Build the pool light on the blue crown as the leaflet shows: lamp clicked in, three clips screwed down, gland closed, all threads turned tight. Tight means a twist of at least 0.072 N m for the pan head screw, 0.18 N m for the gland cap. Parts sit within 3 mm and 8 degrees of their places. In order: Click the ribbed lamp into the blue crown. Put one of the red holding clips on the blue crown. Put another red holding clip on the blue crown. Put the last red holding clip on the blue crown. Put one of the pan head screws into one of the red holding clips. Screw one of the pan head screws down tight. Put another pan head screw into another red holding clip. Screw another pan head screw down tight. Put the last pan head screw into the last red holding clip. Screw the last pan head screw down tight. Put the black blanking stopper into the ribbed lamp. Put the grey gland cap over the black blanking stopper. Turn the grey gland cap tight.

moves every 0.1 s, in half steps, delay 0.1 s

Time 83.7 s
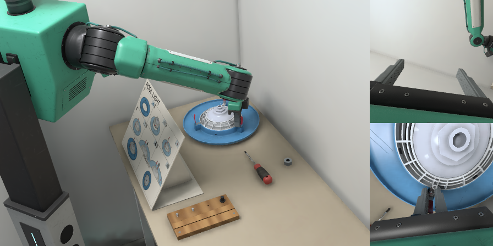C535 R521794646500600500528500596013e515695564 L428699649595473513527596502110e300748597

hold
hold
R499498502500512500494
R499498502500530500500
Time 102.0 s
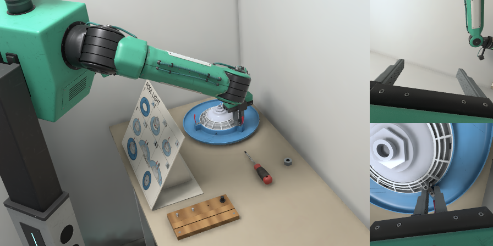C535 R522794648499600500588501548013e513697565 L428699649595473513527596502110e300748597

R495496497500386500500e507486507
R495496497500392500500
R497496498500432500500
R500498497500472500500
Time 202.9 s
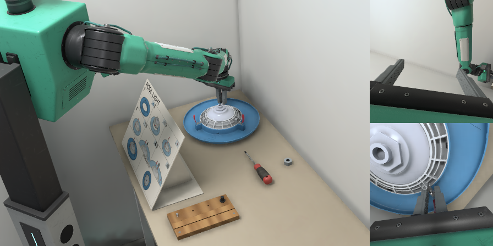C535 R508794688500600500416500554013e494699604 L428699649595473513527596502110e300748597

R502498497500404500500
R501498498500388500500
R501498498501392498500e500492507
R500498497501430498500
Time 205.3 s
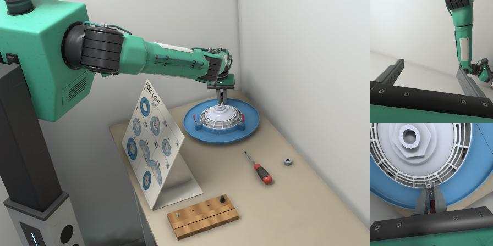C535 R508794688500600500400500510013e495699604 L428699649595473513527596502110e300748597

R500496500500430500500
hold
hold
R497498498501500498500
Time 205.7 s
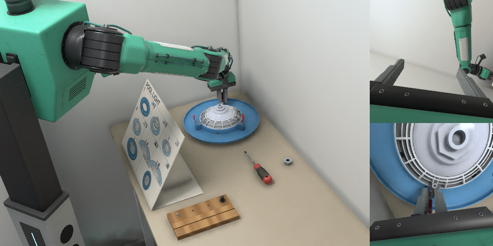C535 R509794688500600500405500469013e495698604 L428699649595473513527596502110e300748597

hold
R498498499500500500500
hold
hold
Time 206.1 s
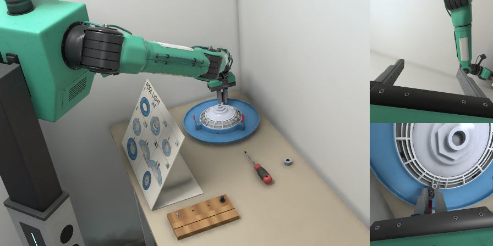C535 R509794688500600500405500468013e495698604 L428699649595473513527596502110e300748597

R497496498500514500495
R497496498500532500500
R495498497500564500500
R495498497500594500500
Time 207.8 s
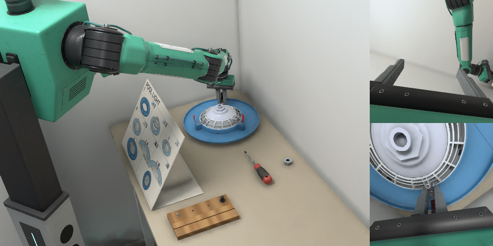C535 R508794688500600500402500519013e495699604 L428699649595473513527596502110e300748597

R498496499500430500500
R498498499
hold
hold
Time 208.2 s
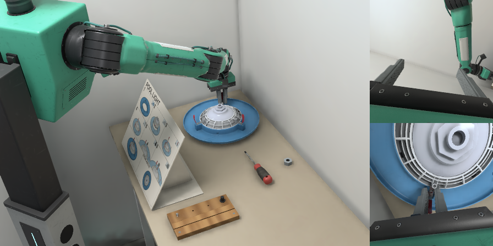C535 R509794688500600500405500468013e495698604 L428699649595473513527596502110e300748597

R498496499500512500494
R497496498500532500500
R494496498501566498500
R494496498501594498500e495502504
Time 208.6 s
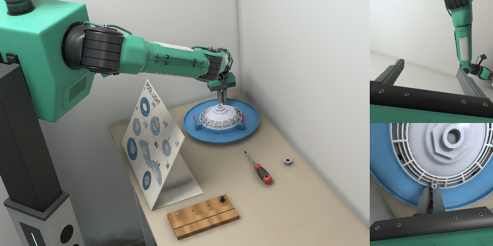C535 R509794688500600500402500478007e495699604 L428699649595473513527596502110e300748597

R494496498500610500500
R496496499500606500500
R496496499500568500500
hold
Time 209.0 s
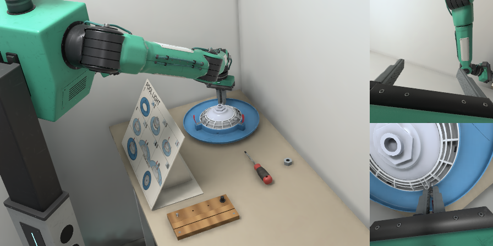C535 R508794688500600500412500548008e494700603 L428699649595473513527596502110e300748597

R497496498502504501500
hold
R498496499500500500500
hold
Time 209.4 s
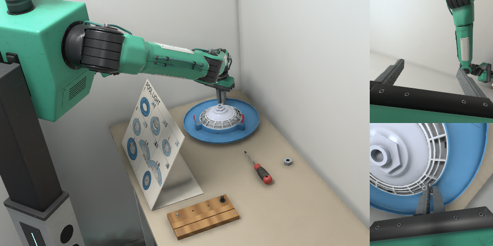C535 R508794688500600501418499558008e494700603 L428699649595473513527596502110e300748597

hold
hold
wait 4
R498496499500490500505
R500496497500472500500
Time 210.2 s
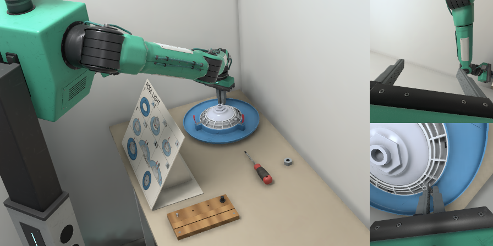C535 R508794688500600500418500558008e494700603 L428699649595473513527596502110e300748597

R501498498500438500500e500492507
R501500498500404500500
R501498498500388500500
R500498497500392500500
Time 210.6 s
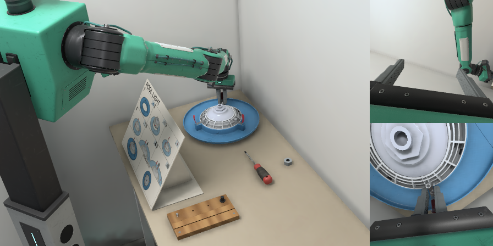C535 R509794688500600500402500519013e495699604 L428699649595473513527596502110e300748597

R500498497501430498500
R497498498501472498500
R497496498
hold
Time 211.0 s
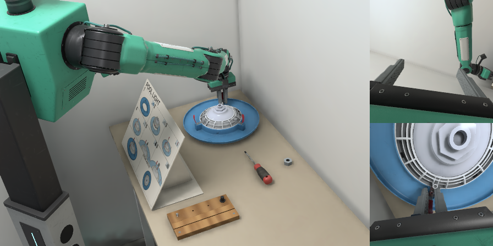C535 R509794688500600501405500468013e495699604 L428699649595473513527596502110e300748597

R498498499500504500495
R497498498500514500500
R497498498500530500500e497496508
R494498498500564500500
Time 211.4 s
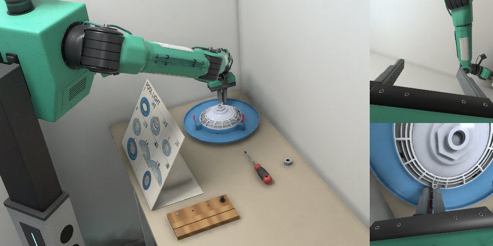C535 R509794688500600501404500471008e495699604 L428699649595473513527596502110e300748597

R494498498500596500497
R494498498500610500506
R496498499500606500500
R496498499500566500500
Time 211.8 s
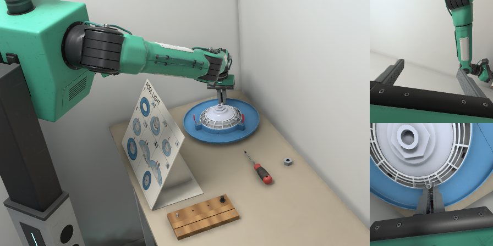C535 R508794688500600500405500531008e495699603 L428699649595473513527596502110e300748597

R496498499500526500500
hold
hold
hold
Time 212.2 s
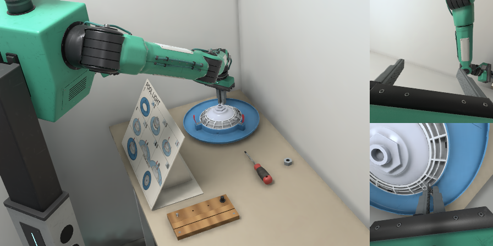C535 R508794688500600500418500557008e494700603 L428699649595473513527596502110e300748597

hold
R498498499500490500510
R498498499500474500505e499492509
R500498497500438500500
R502496497500404500500
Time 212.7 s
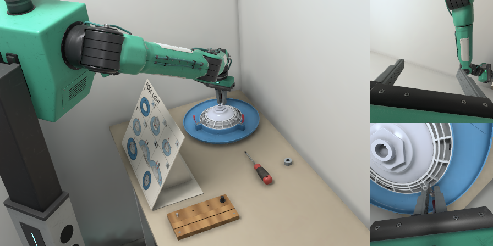C535 R508794688500600500411500546013e494700604 L428699649595473513527596502110e300748597

R502498497500388500500
R501496498500392500500
R500496497500430500500
R498498499
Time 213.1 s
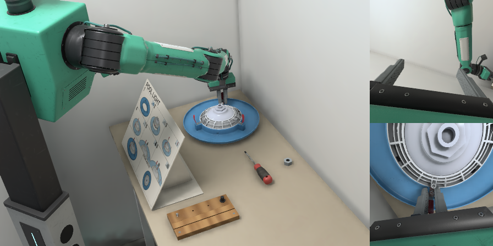C535 R509794688500600501404500473013e495699604 L428699649595473513527596502110e300748597

hold
hold
hold
hold
R497496498500512500495
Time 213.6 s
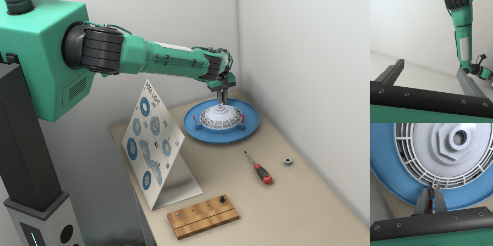C535 R509794688500600501405500468013e495699604 L428699649595473513527596502110e300748597

R497496498500532500500e497496508
R497496498500566500497
R494496498500594500500
R494496498500608500500
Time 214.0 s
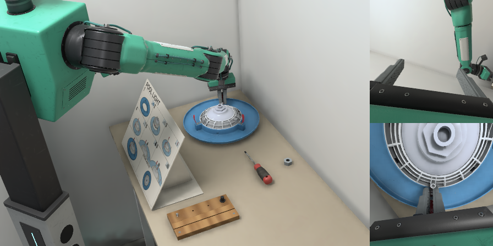C535 R509794688500600500400500493007e495698604 L428699649595473513527596502110e300748597

R494496498500604500500
R496496499500568500500e495500507
R496496499500526500500
hold
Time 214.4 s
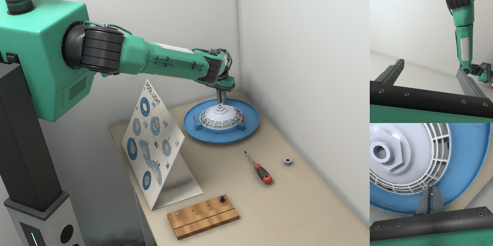C535 R508794688500600500417500556007e494700603 L428699649595473513527596502110e300748597

R498496499
R498496499500498500506
R498494499500490500500
R500494497500474500500
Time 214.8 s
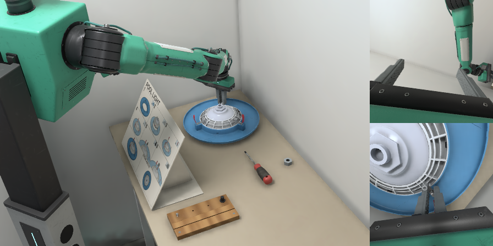C535 R508794688500600500418500557013e494699604 L428699649595473513527596502110e300748597

R500496497500438500500
R500496497501404498500
R500496497501388498500
R501496498500394500500e499490509
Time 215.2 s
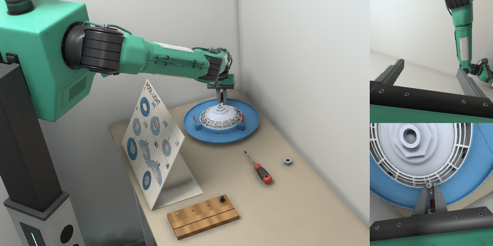C535 R508794688500600501400500509013e495699603 L428699649595473513527596502110e300748597

R501500498500430500500
R498500499500472500500
R497502498
hold
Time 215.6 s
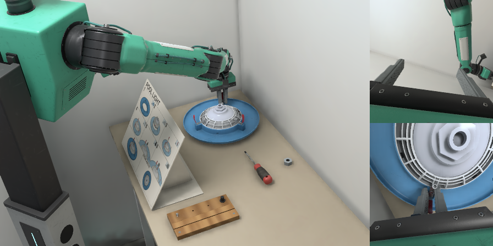C535 R509794687500600501405500468013e495698604 L428699649595473513527596502110e300748597

hold
hold
R496496499500514500495
R496496499500532500500
R496496499500564500500
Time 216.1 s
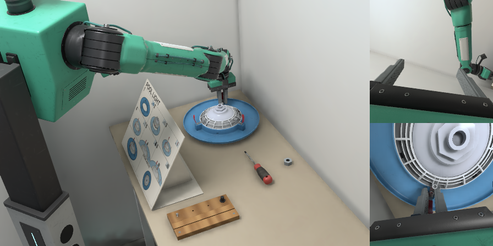C535 R509794687500600500404500472008e495698604 L428699649595473513527596502110e300748597

R494496498500594500497
R494496498500610500500
R494496501500606500500e494502505
R496496499500566500500
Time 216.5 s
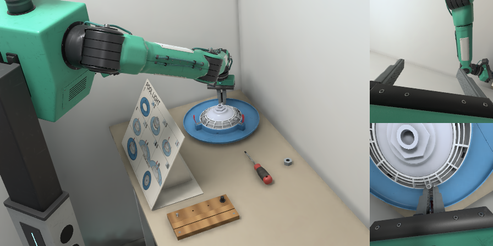C535 R508794688500600500405500531007e495700603 L428699649595473513527596502110e300748597

R497496500500526500500
R498496499
hold
R498496499501498498506
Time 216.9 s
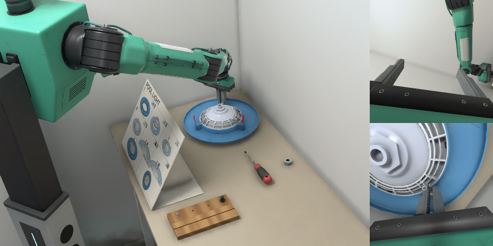C535 R508794688500600500419500558007e494700604 L428699649595473513527596502110e300748597

R498496499501490498500
R498494499500474500500
R500494497500438500500
R500494497500404500500
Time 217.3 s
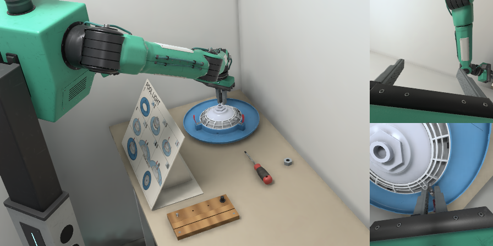C535 R508794688500600500414500551013e495699604 L428699649595473513527596502110e300748597

R502496497500388500500
R501498498500392500500e497490510
R498500499500432500500
R498500499501474498500
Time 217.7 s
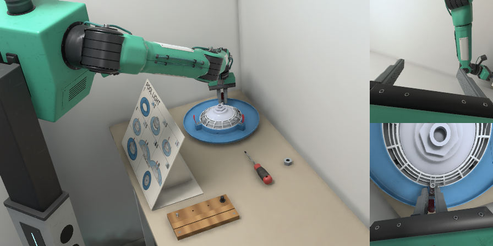C535 R509794688499600500402500480013e495698604 L428699649595473513527596502110e300748597

hold
hold
hold
R498498499498500499487
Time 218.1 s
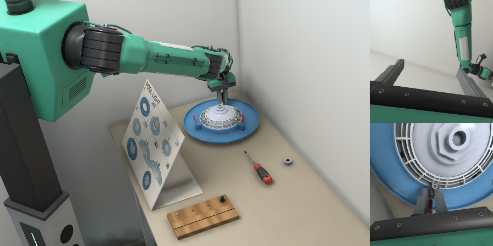C535 R509794688500600501405500468013e496698604 L428699649595473513527596502110e300748597

hold
R496498499500500500500
hold
R496498499500508500500
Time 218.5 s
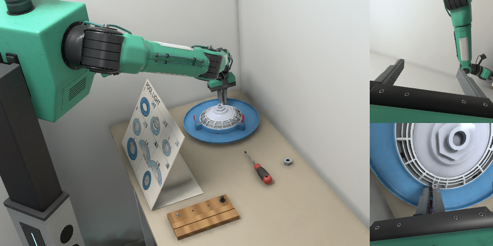C535 R509794687500600500405500468007e495698604 L428699649595473513527596502110e300748597

R496500499500522500500
R496500499500550500500
R494500498500582500500
R493500500502604501500
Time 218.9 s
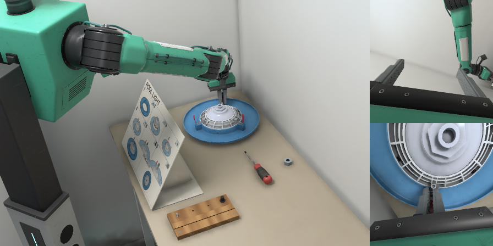C535 R509794687500600500401500486007e495698604 L428699648595473513527596502110e300748597

R494500501502610501500e493506503
R494500501502586501500
R496500499500544500500
hold
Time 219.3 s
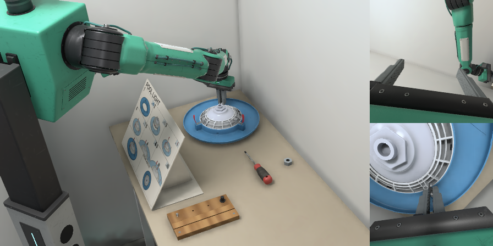C535 R508794688500600500416500553007e494699604 L428699648595473513527596502110e300748597

hold
hold
R498498499500500500510
R498496499500498500506
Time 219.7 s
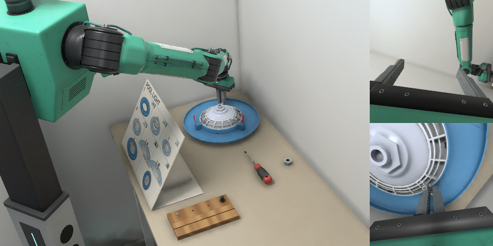C535 R508794688500600500419500558007e494700604 L428699649595473513527596502110e300748597

R498496499500488500500
R498494499500474500500
R500494497500440500500
R501494496501404498500
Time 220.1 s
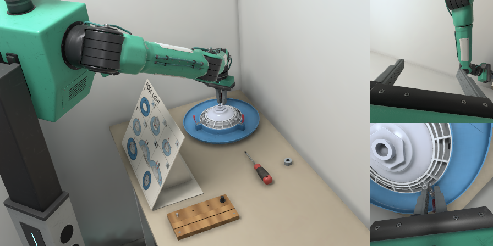C535 R508794688500600500411500546013e494699604 L428699649595473513527596502110e300748597

R502498497501386498500e503490507
R501498498500392500500
R500498500500430500500
R498502499
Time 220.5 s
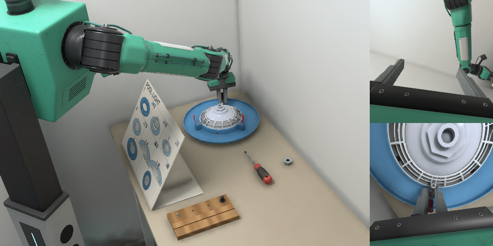C535 R509794688500600500404500473013e495698604 L428699649595473513527596502110e300748597

R498500499500496500500
hold
hold
R497498498
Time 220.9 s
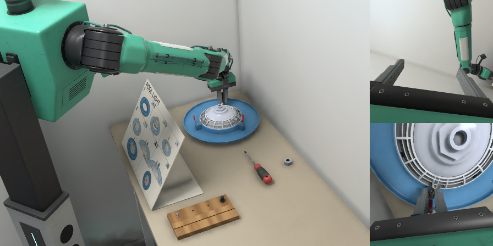C535 R509794688500600501405500468013e495698604 L428699649595473513527596502110e300748597

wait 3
R497498498
hold
hold
R498498499
hold
R497498498500500500487
hold
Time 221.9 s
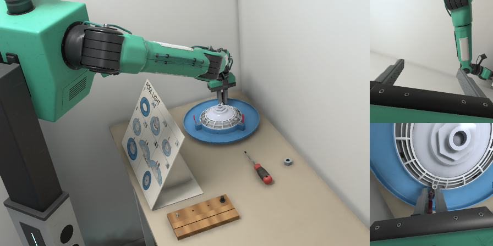C535 R509794687500600500405500468013e495698604 L428699649595473513527596502110e300748597

hold
hold
R497498498500508500500
R497498498500524500500
